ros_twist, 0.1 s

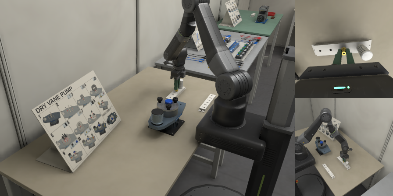R 449 -291 48, 0 0 -100, -1 -100 0, 15. Base. Camera -133 1116 799, 43 -76 -48, -87 -50 1

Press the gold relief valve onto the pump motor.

twist: {linear: {x: -0.097, y: 0.176, z: 0.089}, angular: {x: 0.00, y: 0.00, z: 0.00}}
gripper: {position: 0.007}
cmd_vel: {linear: {x: 0.000, y: 0.000}, angular: {z: 0.00}}
